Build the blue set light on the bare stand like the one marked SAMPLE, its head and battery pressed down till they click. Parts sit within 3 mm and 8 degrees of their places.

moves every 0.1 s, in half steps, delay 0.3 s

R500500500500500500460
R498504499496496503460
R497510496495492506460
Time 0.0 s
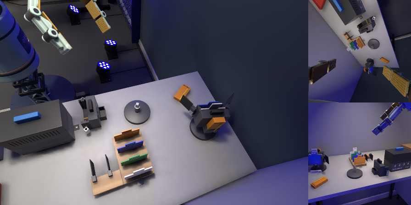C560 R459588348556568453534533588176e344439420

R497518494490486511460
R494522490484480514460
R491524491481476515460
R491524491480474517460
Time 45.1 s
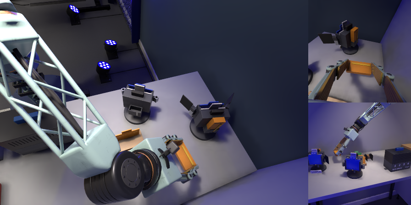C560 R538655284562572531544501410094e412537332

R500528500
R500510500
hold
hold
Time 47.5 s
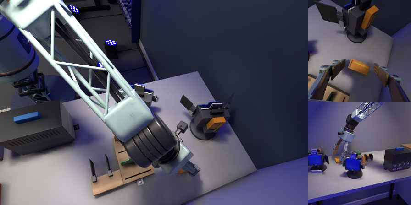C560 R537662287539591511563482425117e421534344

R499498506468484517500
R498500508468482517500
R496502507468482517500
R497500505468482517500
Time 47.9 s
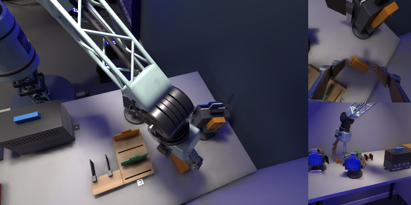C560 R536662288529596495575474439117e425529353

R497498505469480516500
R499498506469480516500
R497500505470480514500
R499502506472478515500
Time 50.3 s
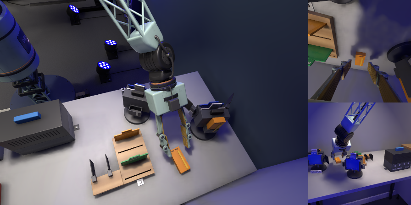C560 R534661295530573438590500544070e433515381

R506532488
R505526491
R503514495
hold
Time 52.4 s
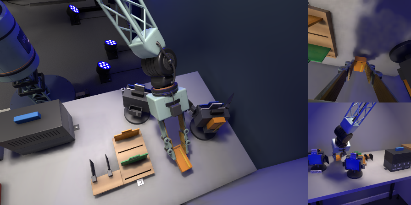C560 R535663292530573438590500544043e434518379

hold
R499478502
R496456503502500501500
R488444505509504505500
R485448508514508507500
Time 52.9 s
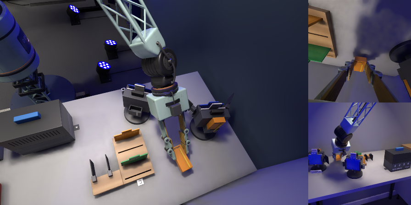C560 R535663292530573438590500544043e434518379

R481454510518508509500
R477460513520508508500
R477468513522510509500
R475470518524512510500
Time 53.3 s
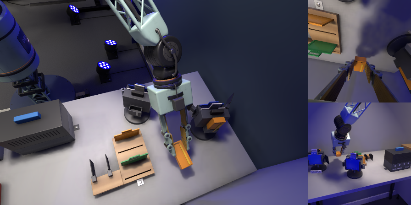C560 R533651293526578442591500541043e430511380

R471472521528512510500
R467474521533514510500
R465474520536514510500
R466478523537514510500
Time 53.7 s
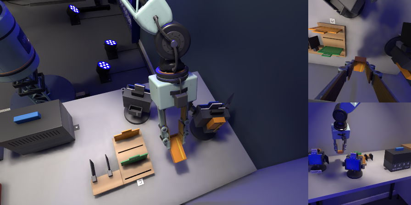C560 R527644297516588454594500533043e426506380

R463480524537516510500
R465484524538516509500
R465484524537514506500
R464486522537514506500
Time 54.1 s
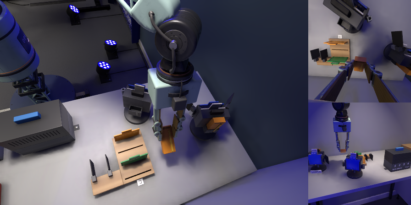C560 R521639301507596473597500524043e423505374

R464486522539516507500
R466488523540516505500
R466486523539514502500
R463486524540514501500
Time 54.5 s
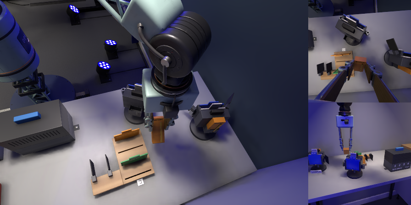C560 R512635306500600502599500512043e420507366

R464486522540516501500
R464488522540516501500
R464486522541514499500
R463486524539514498500
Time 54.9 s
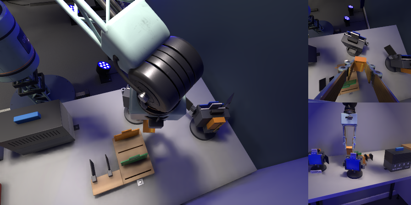C560 R505632312501596529600499500043e416511356

R463486524540514496500
R466494527539514495500
R467504528539514495500
R478518529529510497500
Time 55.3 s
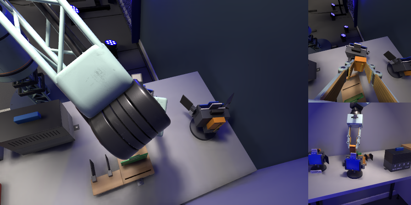C560 R497629317507585553599499489043e410514347

R489532526519506499500
R496530521
hold
R500498500500500500500
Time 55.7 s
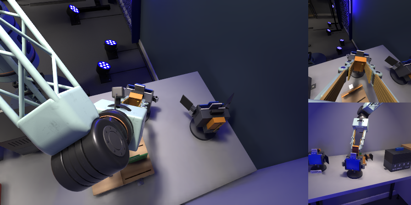C560 R491631323515570569598499479043e405516339

R500498500
hold
R500504500
R501510498
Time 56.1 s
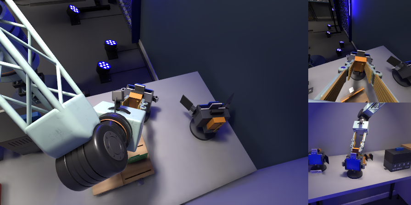C560 R491634324516569571598500479043e406518338

R500518500
R500522500
R500526500
R498528499
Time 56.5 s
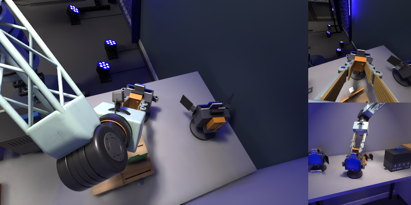C560 R491635324516569571598500479043e406519338

R500534500
R500536500
R502544501
R500538500
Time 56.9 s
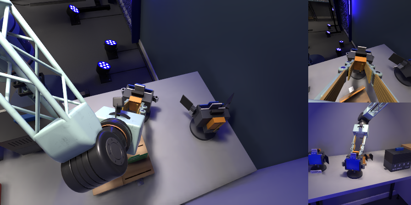C560 R491640324516568571598500479043e407522336

R500542500
R502540501
hold
hold
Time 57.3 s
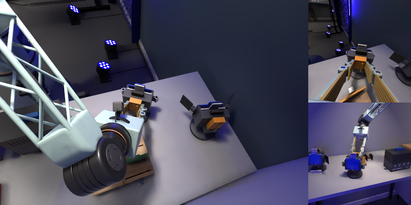C560 R491644324516567573598500479044e407526335

R501520503
R501512503
R501502503
R502496501
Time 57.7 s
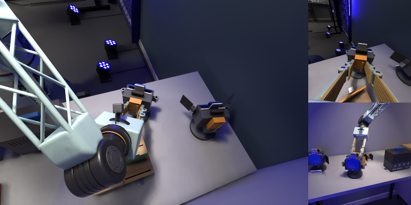C560 R491645324516566573598499479043e408527334

R500494500
hold
hold
R501496498500500500523
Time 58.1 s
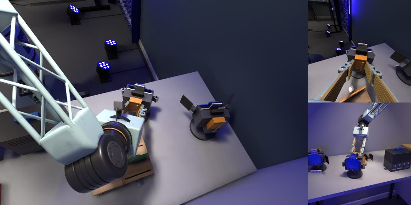C560 R491644324516568571598500479043e407525335

hold
hold
hold
R499502502
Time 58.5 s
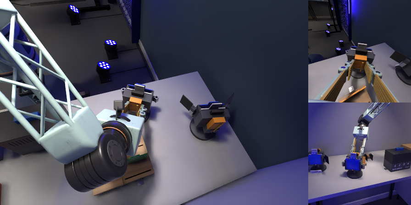C560 R491644324516568571598500478046e407524336

hold
R498490495
R497474485
R489464469495496502500
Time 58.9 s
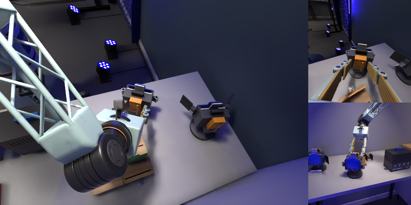C560 R491644324516569571598500478066e407524336

R480466456483492502500
R473478452473490504460
R468496458468488506460
R468512461465486507460
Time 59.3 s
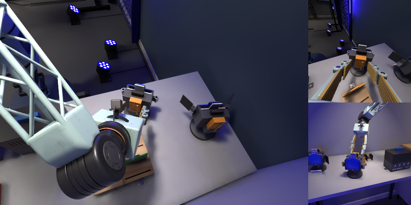C560 R490639321515570570598500479066e406522335

R469516464463484506500
R469514464461484505467
R469512464460484504500
R470514462458484503500
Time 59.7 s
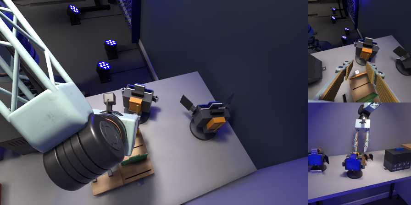C560 R483638310507585553599499489048e403513340

R468514461459484501500
R470512462461486502500
R470512462462486500500
R469514464460484499500
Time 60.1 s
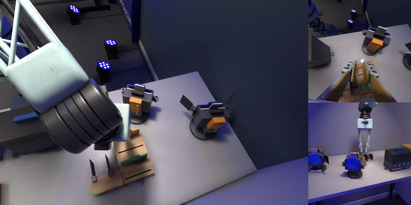C560 R476641302501596529600499501024e401503347

R468514463461486498500
R469514464459486497500
R469514464460486495500
R473512466463486494500
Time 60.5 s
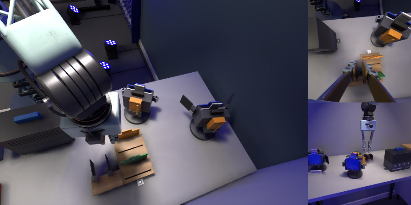C560 R470644295500600506599499510022e398492355

R472512467466486496500
R476514472469488495500
R482512479475490496500
R485510481479492496500
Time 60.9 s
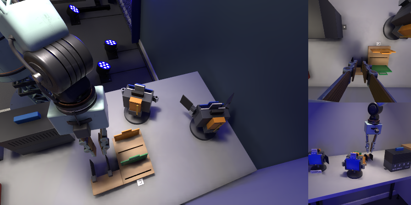C560 R463647286506597477598499522022e394484361

R487510482481494497500
R485508485486496497500
R490510488488496498500
R490508488488496496500
